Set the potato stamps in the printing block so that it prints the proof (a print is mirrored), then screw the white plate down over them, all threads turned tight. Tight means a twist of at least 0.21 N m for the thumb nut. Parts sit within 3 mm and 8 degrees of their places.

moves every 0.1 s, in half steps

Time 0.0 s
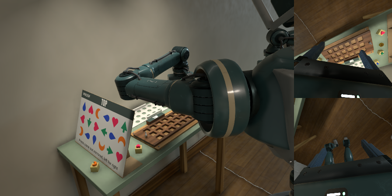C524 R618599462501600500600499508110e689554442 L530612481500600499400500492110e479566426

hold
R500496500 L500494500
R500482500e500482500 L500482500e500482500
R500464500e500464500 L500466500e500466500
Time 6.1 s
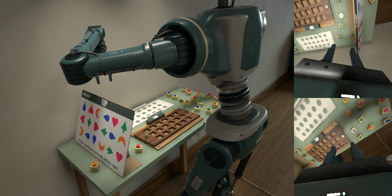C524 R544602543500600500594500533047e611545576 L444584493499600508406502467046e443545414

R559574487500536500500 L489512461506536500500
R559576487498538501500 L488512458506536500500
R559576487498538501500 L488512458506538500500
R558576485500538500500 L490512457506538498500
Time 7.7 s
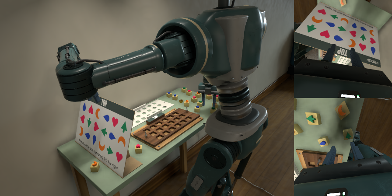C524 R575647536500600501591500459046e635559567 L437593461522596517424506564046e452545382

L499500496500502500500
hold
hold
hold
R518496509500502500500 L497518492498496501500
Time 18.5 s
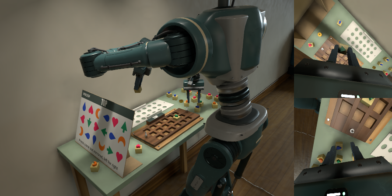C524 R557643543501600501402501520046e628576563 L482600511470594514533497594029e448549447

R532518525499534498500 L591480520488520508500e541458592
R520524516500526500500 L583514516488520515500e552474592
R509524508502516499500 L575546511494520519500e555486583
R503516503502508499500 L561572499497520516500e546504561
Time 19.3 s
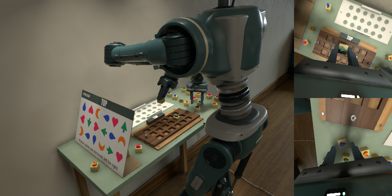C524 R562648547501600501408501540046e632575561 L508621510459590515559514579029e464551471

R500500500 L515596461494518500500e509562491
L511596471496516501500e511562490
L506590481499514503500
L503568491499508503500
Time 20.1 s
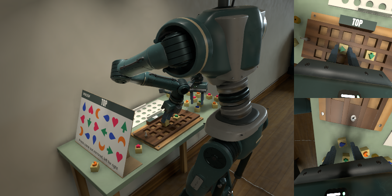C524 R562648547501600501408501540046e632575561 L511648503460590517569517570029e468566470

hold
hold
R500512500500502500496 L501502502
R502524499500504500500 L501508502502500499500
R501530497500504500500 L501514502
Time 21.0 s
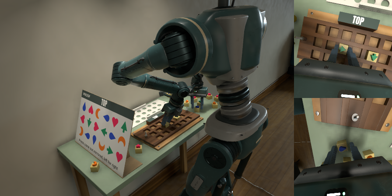C524 R562656547501600501409501542042e631578560 L511652503460590518569517571029e469569469

R502508499 L500504500
hold
hold
R497500499500500500484 L500502500500500500510
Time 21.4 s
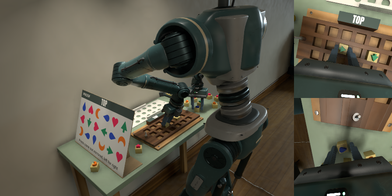C524 R562657547502600501409501542042e631578559 L511652503460590518569517571029e469569469

L500502500499500498508
R500500500
hold
R500496500 L502496499
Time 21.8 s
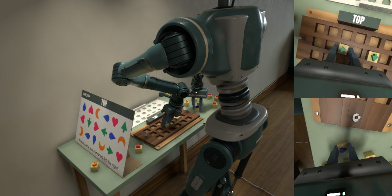C524 R562657547502600501409501542028e631579559 L511652503461590518569516571037e469569469

R500484500e501486508 L508482497
R500466500 L513464494501500502509
R498442501500502500500 L507446496503504503500
R496426499500504500500 L491436497506510504500
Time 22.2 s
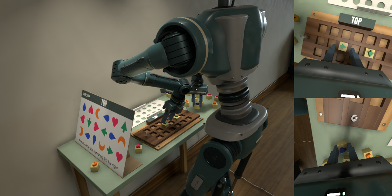C524 R562650547501600501410501543028e632575561 L512645502460590519570516570046e468566470

R482436496500508500500 L458434501503518501500
R465458489500512500500 L430438506497522497500
R441480482500518500500 L411446513494518496500
R422494475500522500500 L406454517492508496500
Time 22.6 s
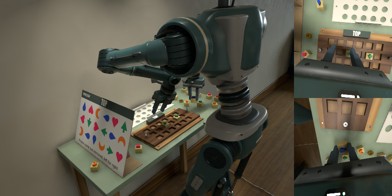C524 R556640545501600501413500549028e626577563 L502633503463590524578516561046e457551462

R409500473500524500500 L401462520491498497500
R407500474500526500500 L400470523491490497500
R414500476500524500500 L398480522492486494500
R427506478500522500500 L397492520494484494500
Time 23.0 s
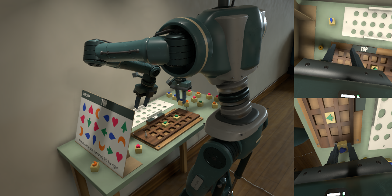C524 R535640539502600501425501566028e606587560 L478626508466593515576518563046e449541450

R450526483500516500500e449520487 L398514515497480491500
R473544490500510500500 L405536511498478488500
R489544497500506500500 L414556508501478485500
R496534499 L423566509504480480500
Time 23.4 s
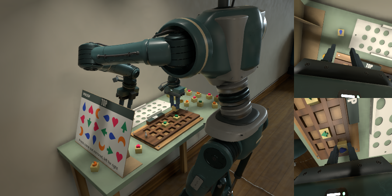C524 R528647536502600501431501572028e599591557 L457632510472596509567512573046e447544443

R500518500 L437568513504482475500
L453558518503486476500
L472548516501490485500
L486536509502494493500e508522512
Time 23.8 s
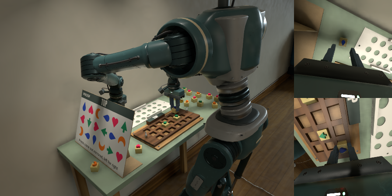C524 R528649536502600501431501572028e599592556 L446645513487599509559501581046e448553443

R500500500 L495522504e505508509
hold
hold
hold
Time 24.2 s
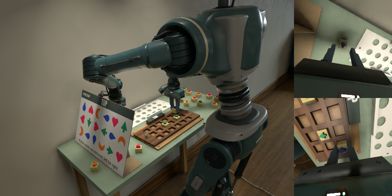C524 R528649536502600501431501572028e599592556 L446648514488599509558500581046e448554444

hold
R499504498499500503500
R499508498497500505500
R501512497
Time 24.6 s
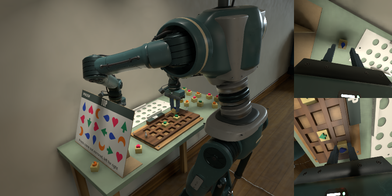C524 R528650536500600500431500572028e600592556 L446648514488599509558500581046e448554444

R502516499
R500518500
R500516500
R500510500
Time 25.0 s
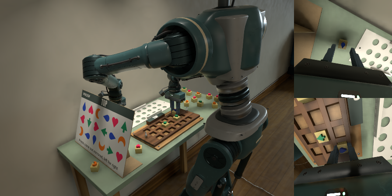C524 R528654536500600500431500572028e600593555 L446648514488599509558500581046e448554444

R500506500500502500509
hold
hold
hold
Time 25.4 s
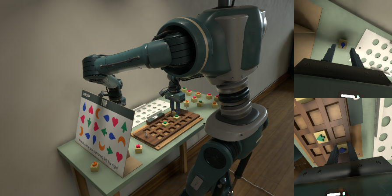C524 R528654536500600500432500573029e600593555 L446648514488599509558500581046e448554444

hold
hold
R500496500 L502498499
R500482500 L504488494497506499500
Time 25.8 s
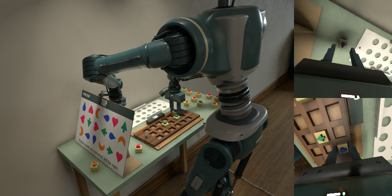C524 R528654536500600500432500573037e600593555 L446648514488599509559500581046e448554444

R501466502500498500509 L511476488494512496500
R509454503500492500500 L521474474491518492500
R521450506500488500500 L533480455486524490500
R547464514500482500500 L540490444484528489500
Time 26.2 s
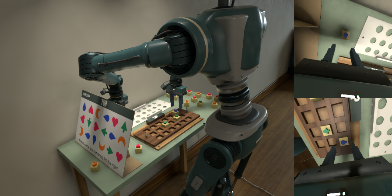C524 R531644537499600499427500568046e602590558 L451643507495600502570502571046e446551440

R571480523500476500500 L544498437482530489500
R589494525499472498500 L545500434482530489500
R594500528499472498500 L544500435480530490500e495490485
R596502527500472500500 L542500435480530492500e497492491
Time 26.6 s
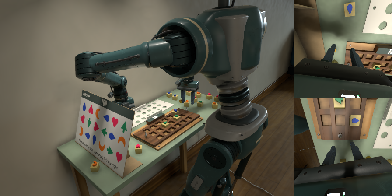C524 R547643542500600499416501554046e619582562 L460643494501600491583504555046e445549435

R596500529502472499500 L544500435480530492500e497494492
R598500528502472499500 L543500433479530494500e498496494
R596502527499472498500 L541500434480530496500e499498498
R596502527499472498500 L540500436478530497500e499494504
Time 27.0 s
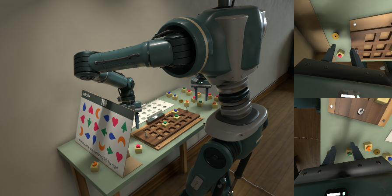C524 R571643549501600500406501533046e639567562 L470643478501597474595507531046e445548434

R594502528502474499500 L538500437478528497500
R585508527502474499500 L535508440478528499500
R573514522502474499500 L526518445481526500500
R547524514500480500500 L514524460487518500500
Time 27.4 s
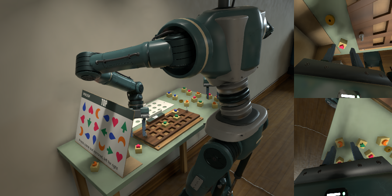C524 R588645554501600501401501514046e651552558 L477645466495592461599510511046e445549436

R522526508500488500500 L504522475492512501500
R505516503 L501514489
hold
hold
R500500500
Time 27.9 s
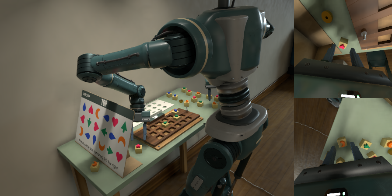C524 R589648555501600501401501511046e651552558 L477647464494591459599510507046e446551437

hold
hold
R501512497499500498496
R503524497499502498500
R503530497
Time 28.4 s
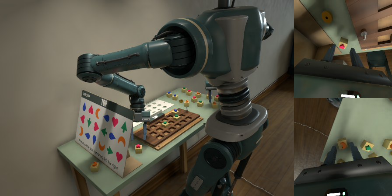C524 R590651554502600500401502512042e651554558 L477647464494591459599510507046e446551437

R502528499500502500500
R500524500
R500520500
R500512500
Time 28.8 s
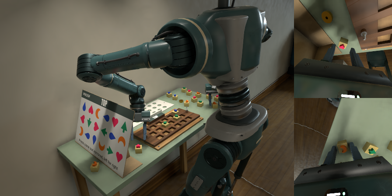C524 R590656554502600500401502512042e649557558 L477647464494591459599510507046e446551437

R500506500
hold
R500502500
R500500500500500500484
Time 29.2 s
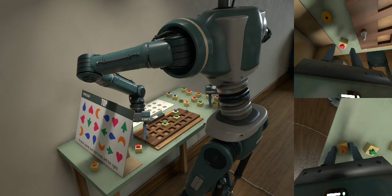C524 R590657554502600500401502512042e649558558 L477647464494591459599510507046e446551437

R500500500
hold
hold
R500498500
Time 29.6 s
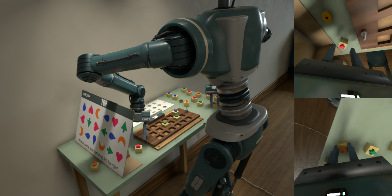C524 R590657554502600500401502512029e649558558 L477647464494591459599510507046e446551437

R500484500500500500497
R498464501
R497442499500496500500
R494428496500492500500
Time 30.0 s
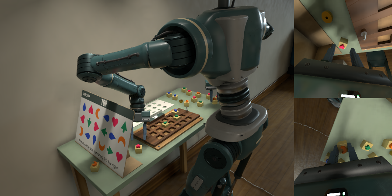C524 R589647554502600500401502510028e651553558 L477647464494591459599510507046e446551437

R480438485500484500500
R461458473500476500500
R444480460500468500500
R431492451500464500500e449566519
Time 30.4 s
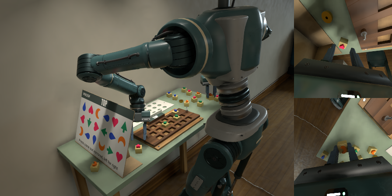C524 R580640547502600501400502491028e649555559 L477647464494591459599510507046e446551437

R427498444500464500500
R427500444500464500500
R427500444500464500500
R427500446501466502500
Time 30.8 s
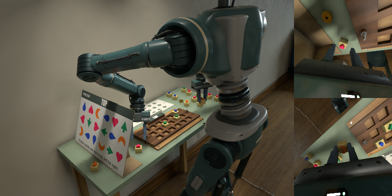C524 R566639537502600501405502468028e634571562 L477647464494591459599510507046e446551437

R425500445501466502500
R427500444500464500500
R430502448500464500500e406544498
R435510452498466501500
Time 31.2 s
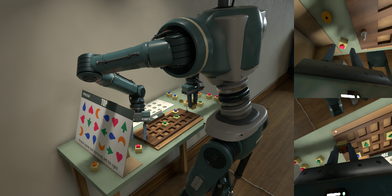C524 R549640524501600501419502442028e615584561 L477647464494591459599510507046e446551437

R453526465498472501500
R474540479500478500500
R489542491501488502500
R497534497
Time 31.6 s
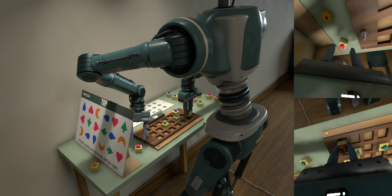C524 R543648520501600501427502431028e606588559 L477647464494591459599510507046e446551437

R500518500
R500506500500500500500
hold
hold
hold
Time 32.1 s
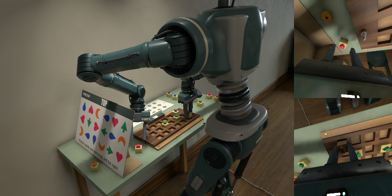C524 R543649520501600501427502431028e606589558 L477647464494591459599510507046e446551437

R502504499 L500512494500508500496
R504508499499500498500 L500522487498516501500e503522497
R504514499 L499526484498516501500e503528489
R500516500 L497526484500510500500e503524489
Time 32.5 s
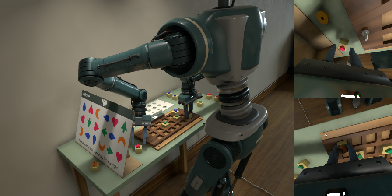C524 R544652520502600501427502431028e607589558 L477652462490591459599510498042e446555437

R500518500 L498524488
R500516500 L499518490
R499510498 L499512496
R499504498 L499506498
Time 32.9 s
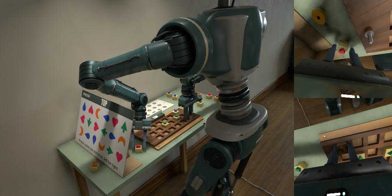C524 R544654519502600501428502431028e607590557 L476655460489591459599510497042e447557436

R500502500 L499502498
hold
R500502500500500500509 L500500500500500500485
hold
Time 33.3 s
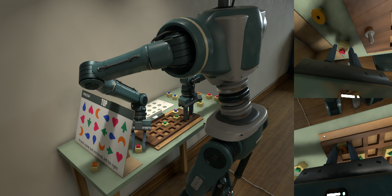C524 R544655519502600501427502431036e607590557 L476655460489591459599510497032e447557435

hold
L500500500500500500494
R500490500 L501492504
R500472500 L504476511
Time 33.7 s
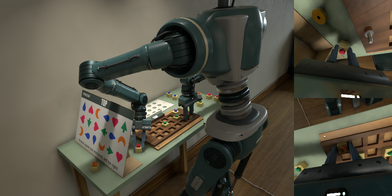C524 R544653519502600501428502431037e607590557 L476654460489591459599510497028e447557435

R504456505500500500509 L508454523499498498500
R511448513500504500500 L512434536501492497507
R527458531500506500500 L522428547504488499500
R549474551500508500500 L535434560503484503500
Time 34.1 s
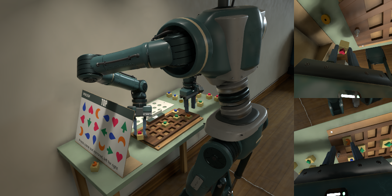C524 R548644524502600501425502433046e610586560 L480641469493591460599510504028e446551437

R566488566500510500500 L547446571501482508500
R573498573500510500500 L551460576499482515500
R573500575500510500500 L555470576497480516500e542498594
R572500575500510500500 L558478578498478513500e546500588
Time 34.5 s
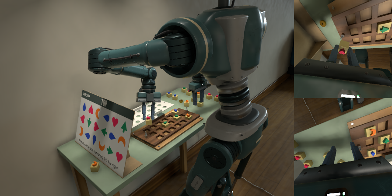C524 R561643538501600501421502438046e629573563 L490633483490590458597518516028e452550454

R573500575500510500500 L561488581500476506500e548512575
R573502575500510500500 L563502580503472497500e545520559
R572502575500512500500 L561512581504468492500
R572502575500512500500 L557520582504466492500
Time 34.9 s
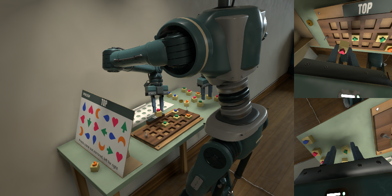C524 R579643556501600500416501446046e645558561 L505633503500590457591518538028e462554468

R572500577500510500500 L552524586504466494500
R574500576502510499500 L549528589503466495500
R570504571502510499500 L545526584500470494500
R567512568500510500500 L546520573501478491500
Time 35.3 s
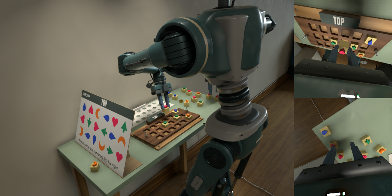C524 R594643572501600501412501452046e653546558 L515638521515590459580514559028e475562478

R552518554500508500500 L537522555504482492500e552520529
R531524530500506500500 L524534534506484494500e532520515
R512522511500504500500 L509542516505488496500e517522501
R503512503 L502540506504494499500e512520498
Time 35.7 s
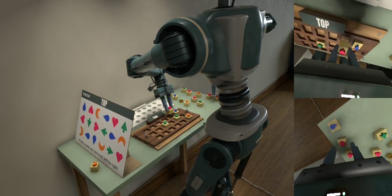C524 R600648578501600500410501456046e654545557 L520645527522590464574509567028e483566481

L501528502
hold
hold
hold
hold
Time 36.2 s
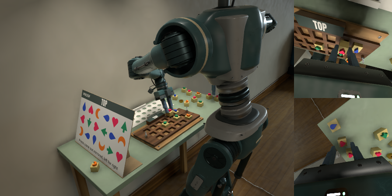C524 R600648578501600500410501456046e653545557 L520648527522591464574508567028e484568481

hold
R499512498502500499496 L499504498498500501500
R501524496 L501508496497500499500
R501530497 L501514496497500499500
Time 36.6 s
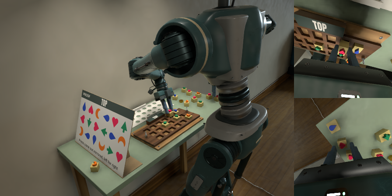C524 R600651577501600501410502456042e653546557 L520649527522590463574509567028e485569481

R501528497 L499516498
R499526498 L500518500
R500520500 L500516500
R500512500 L500510500
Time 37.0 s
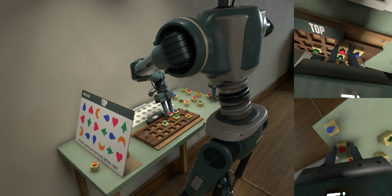C524 R600656577501600501410502456042e651550558 L520652527522590463574509567028e487571481

R502506499499500498500 L498506501
hold
hold
R499500503
R499500503500500500484 L500500500500500500510
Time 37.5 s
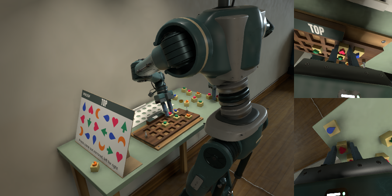C524 R601656577502600501410502456042e651551558 L520653527523590463574509567028e487571481

R500500500 L498500501500500500509
hold
hold
R500490500 L499492504
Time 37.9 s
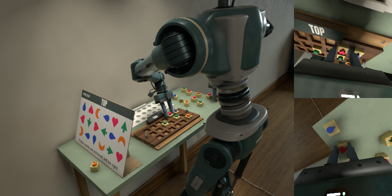C524 R601656577502600501410502456028e651551558 L520653527523590463574509567037e487571481

R500474500 L495476510
R497452499 L487454511500496500509
R495434497 L478436505500490500500
R481432487500496500500 L467426490501488502500e434452478
